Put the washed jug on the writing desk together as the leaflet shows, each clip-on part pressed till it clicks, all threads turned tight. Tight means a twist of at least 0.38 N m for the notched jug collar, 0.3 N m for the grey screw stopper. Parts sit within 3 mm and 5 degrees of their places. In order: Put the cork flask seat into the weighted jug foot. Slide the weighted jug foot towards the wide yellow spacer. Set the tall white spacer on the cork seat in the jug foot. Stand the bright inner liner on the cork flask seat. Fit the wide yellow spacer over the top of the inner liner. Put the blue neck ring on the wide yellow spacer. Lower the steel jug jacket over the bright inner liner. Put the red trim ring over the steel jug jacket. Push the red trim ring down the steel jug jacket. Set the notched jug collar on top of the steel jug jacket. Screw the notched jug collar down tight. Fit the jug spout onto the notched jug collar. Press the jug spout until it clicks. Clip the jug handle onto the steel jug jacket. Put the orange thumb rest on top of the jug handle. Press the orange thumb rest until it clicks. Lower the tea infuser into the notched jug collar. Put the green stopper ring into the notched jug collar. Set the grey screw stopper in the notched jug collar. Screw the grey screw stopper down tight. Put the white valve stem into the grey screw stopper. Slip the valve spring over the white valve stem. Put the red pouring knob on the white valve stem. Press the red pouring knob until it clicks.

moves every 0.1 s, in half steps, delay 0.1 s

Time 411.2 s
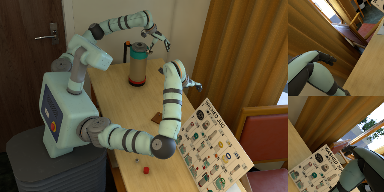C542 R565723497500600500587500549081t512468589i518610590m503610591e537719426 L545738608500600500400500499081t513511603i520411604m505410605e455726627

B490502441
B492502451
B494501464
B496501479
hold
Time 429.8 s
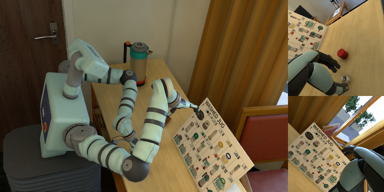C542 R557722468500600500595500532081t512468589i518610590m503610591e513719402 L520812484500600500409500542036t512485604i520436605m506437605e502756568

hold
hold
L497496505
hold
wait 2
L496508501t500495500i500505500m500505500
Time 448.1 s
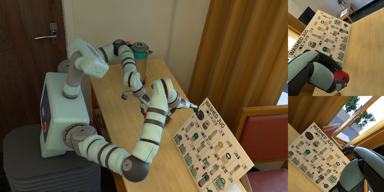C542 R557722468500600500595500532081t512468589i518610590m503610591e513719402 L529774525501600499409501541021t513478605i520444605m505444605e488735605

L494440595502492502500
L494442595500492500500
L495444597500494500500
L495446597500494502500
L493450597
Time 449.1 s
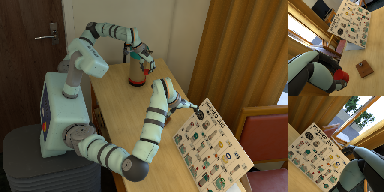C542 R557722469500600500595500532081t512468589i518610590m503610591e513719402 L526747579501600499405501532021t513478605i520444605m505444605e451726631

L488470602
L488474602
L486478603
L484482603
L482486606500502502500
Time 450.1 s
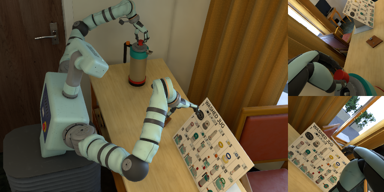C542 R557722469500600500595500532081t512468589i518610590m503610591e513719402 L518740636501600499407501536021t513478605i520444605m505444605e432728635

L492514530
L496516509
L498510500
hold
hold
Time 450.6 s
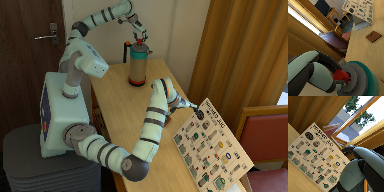C542 R557722469500600500595500532081t512468589i518610590m503610591e513719402 L516744642501600500407501537021t511478604i520445605m505444606e431729636

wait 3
L499496494
hold
hold
Lt503485496m500508497
hold
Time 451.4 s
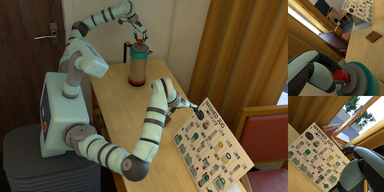C542 R557722469500600500595500532081t512468589i518610590m503610591e513719402 L517744641501600500407501537021t511478604i520445605m505444606e431729636

hold
L498498498
L498500498
L498504498
L498508498
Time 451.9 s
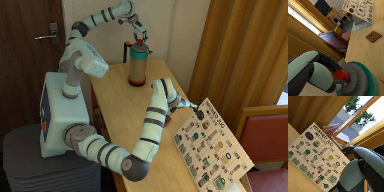C542 R557722469500600500595500532081t512468589i518610590m503610591e513719402 L517744641501600500407501537021t512478605i520445605m506444605e431730636

L498508498
L498506498
L498510498
L498496498
hold
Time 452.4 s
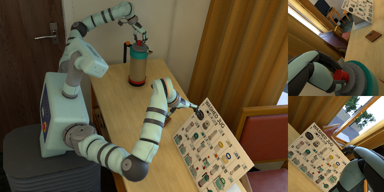C542 R557722469500600500595500532081t512468589i518610590m503610591e513719402 L517746641501600500407501537021t512477604i520445605m506444605e430730636

hold
hold
hold
hold
L500496498
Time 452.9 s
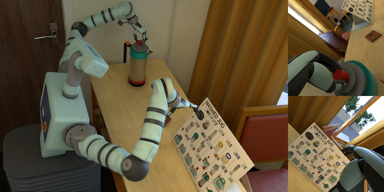C542 R557722469500600500595500532081t512468589i518610590m503610591e513719402 L517746641501600500407501537021t512478604i521445605m506444605e430730636

L500494498
hold
L500494498
L500496500
L498502500502500500500
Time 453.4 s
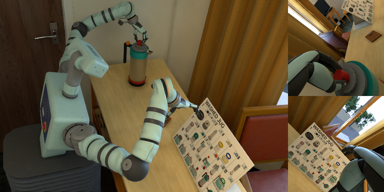C542 R557722469500600500595500532081t512468589i518610590m503610591e513719402 L517745641501600500407501537021t512478604i521445605m506444605e431730636

L498506498
L498508498
L498508498
L498506498
L498502498
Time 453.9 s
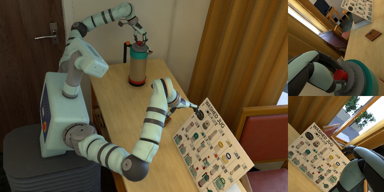C542 R557722469500600500595500532081t512468589i518610590m503610591e513719402 L517748642501600501407500537021t512478604i521445605m506444605e430730636

hold
hold
Lt501490498i499505499m500505499
Lt500498500i500501500m500501500
Lt500501500i500499500m500499500
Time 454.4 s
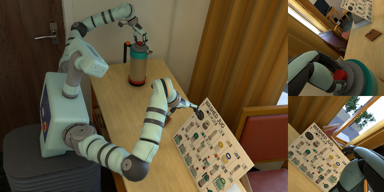C542 R557722469500600500595500532081t512468589i518610590m503610591e513719402 L517748642501600501407500537022t512478605i521444605m506444605e430730636

Lt500501500i500498500m500498500
Lt500501500i500498500m500498500
Lt500502500i500497500m500497500
Lt500507500i500494500m500494500
Lt500508500i500494500
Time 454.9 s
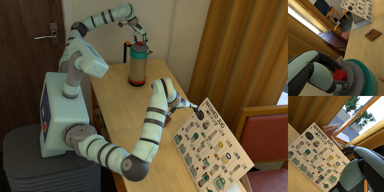C542 R557722469500600500595500532081t512468589i518610590m503610591e513719402 L517748642501600501407500537027t512480605i521441605m506440606e430730636

L498498498t501508500i499495500
Lt501506499
Lt501503500
Lt500499500m500499500
Lm500498500
Lt500497500
L498492498
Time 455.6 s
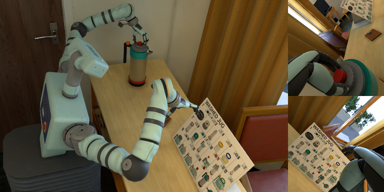C542 R557722469500600500595500532081t512468589i518610590m503610591e513719402 L517748642501600501407500537039t513487605i520435605m506435605e430730636

L498476498498500500500
L492466500
L473476507500500502500m500501500
L462492516
L473502509
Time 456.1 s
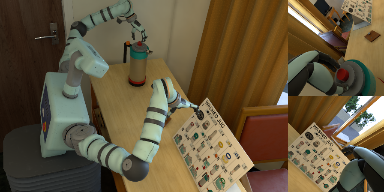C542 R557722469500600500595500532081t512468589i518610590m503610591e513719402 L513744643500600500407500537038t513486604i520435605m506435605e429729636

L490508502
L500512498
L504516497
L504522497
L504526499m500498501
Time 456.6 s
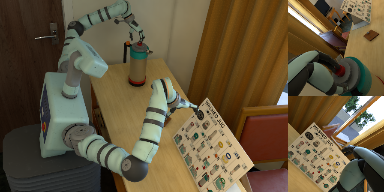C542 R557722468500600500595500532081t512468589i518610590m503610591e513719402 L512745643501600500407501537036t513486604i519437605m505437604e426729636

Li501497501
Lm500496502
Li502495501m500495502
Lm501494502
L500514502t499503500i502490501m501490502
L500490500t499509500i503483501m501482502
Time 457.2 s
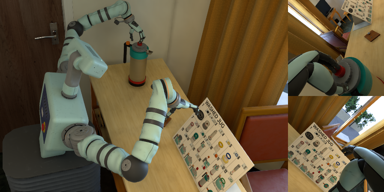C542 R557722468500600500595500532081t512468589i518610590m503610591e513719402 L512746643502600499407502537035t513486604i519438604m505438604e426729636

L501470496501500504500t500511500i502479500m500478501
L500464490500496502500i500489500m500486500
L498466480502490502500i499500500m500499499
L503464465502484500500i499505501m500505500
L510458449500482500500i499504500m500506500
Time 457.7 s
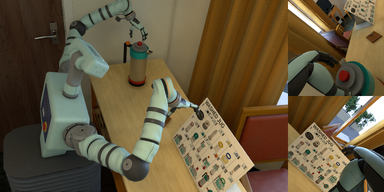C542 R557722469500600500595500532081t512468589i518610590m503610591e513719402 L513739641500600500405500532064t513497605i521421605m506420605e428728635

L516452436500488502500
L515450430500498502500
L510454437500510500500
L504462450500518500500
L500474467500518500500
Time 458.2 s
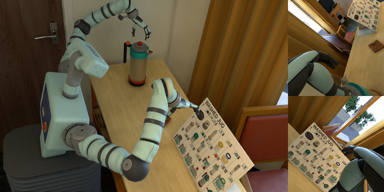C542 R557722469500600500595500532081t512468589i518610590m503610591e513719402 L517726623499600501405499532061t513497604i520424605m506424605e437724634

L498486482500512498500
L498492492
hold
hold
hold
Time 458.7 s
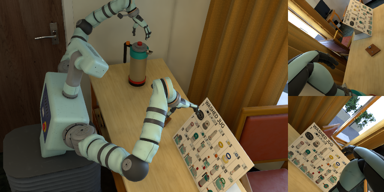C542 R557722469500600500595500532081t512468589i518610590m503610591e513719402 L517724621500600501407499537061t513497604i520424605m506424605e438724633

hold
hold
L498498500
hold
hold
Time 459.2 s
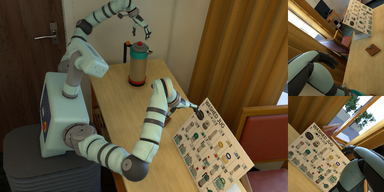C542 R557722469500600500595500532081t512468589i518610590m503610591e513719402 L517724621500600501407499536061t513497604i520424605m506424605e438724633

done
